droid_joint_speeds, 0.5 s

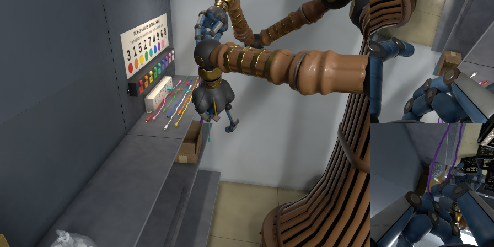R joints 31 53 -57 125 65 -83 -65, 622 90 1382, 29 73 -62, -79 55 28, 0, tips 0 27 138, 10 0 178, 0 -24 95, -10 0 177. L joints 84 84 -97 121 100 -74 -87, 524 357 1188, 0 -39 -92, 52 79 -34, 0, tips 0 -27 137, 54 0 179, 0 23 91, -55 0 179. Torso joints 552. Base. Camera 399 1190 1641, 24 -84 -48, -97 -24 -5

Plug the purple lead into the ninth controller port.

[-0.27, 0.05, 0.13, -0.41, -0.02, 0.30, -0.05, 1.00, 0.000, 0.002, -0.004, 0.000, 0.000, 0.000, 0.000, 0.000, 0.000, 0.000, 0.000, 0.000, 0.00, 0.00, 0.00, 0.00, 0.00, 0.00, 0.00, 1.00, 0.000, 0.000, 0.000, 0.000, 0.000, 0.000, 0.000, 0.000, 0.000, 0.000, 0.000, 0.000, 0.000, 0.000, 0.000, 0.000]
